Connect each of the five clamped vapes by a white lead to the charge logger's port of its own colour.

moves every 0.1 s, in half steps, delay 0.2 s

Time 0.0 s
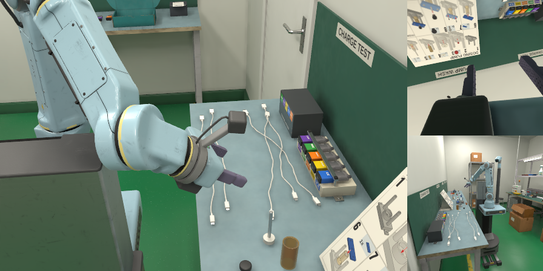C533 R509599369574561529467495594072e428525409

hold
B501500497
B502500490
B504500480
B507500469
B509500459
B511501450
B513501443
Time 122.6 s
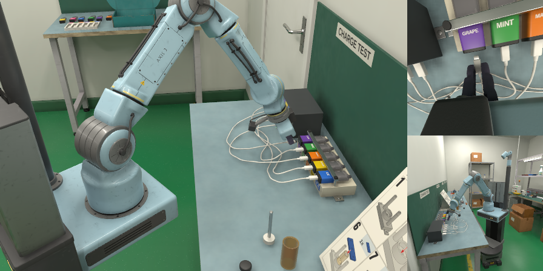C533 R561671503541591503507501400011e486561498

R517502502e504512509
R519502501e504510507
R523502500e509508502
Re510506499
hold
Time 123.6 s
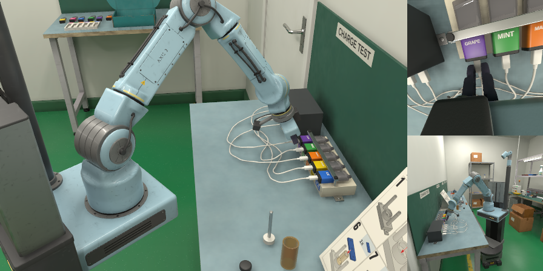C533 R563671503541591504507501400011e487563499

hold
R500500500500500500500
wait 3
R500500500500500500510
R500500500500500500506
hold
hold
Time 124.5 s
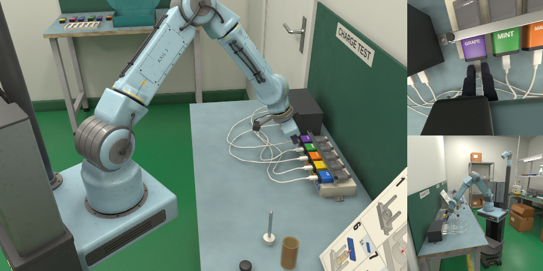C533 R563671503541591504507501400013e487563499

hold
hold
R491488498
R481472499500500500523
R467452498
R458438496
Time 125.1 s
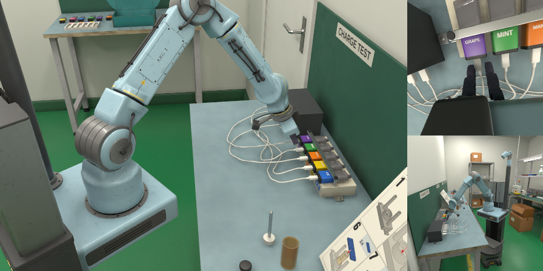C533 R561668503541591504507501400017e485560499

R445426496
R434422494
R429426496501500502500
R431434495
R445452496
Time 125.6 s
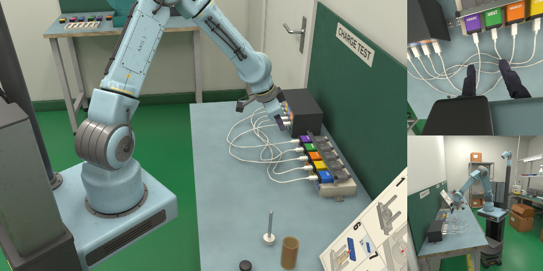C533 R546648502541591504507501400040e464546496

R464470497
R485486500
hold
hold
hold
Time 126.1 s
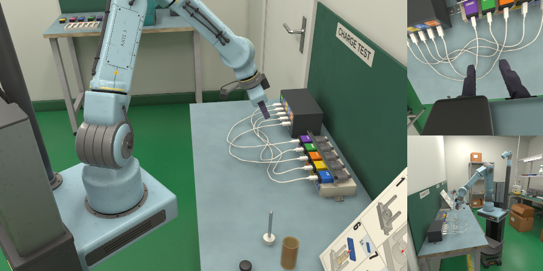C533 R537641501541591504507501400040e453541494

hold
hold
hold
hold
hold
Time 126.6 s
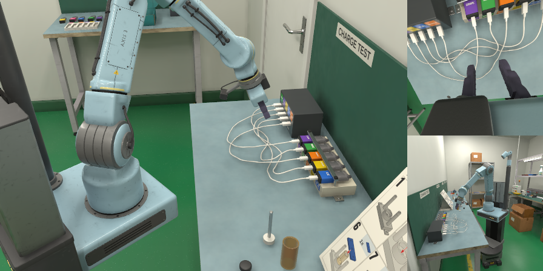C533 R537641502541591504507501400040e454541494

hold
hold
hold
hold
hold
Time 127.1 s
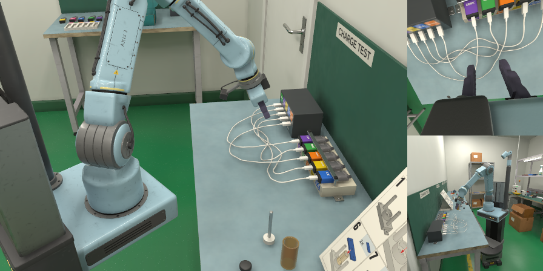C533 R537641502541591504507501400040e454541494

done
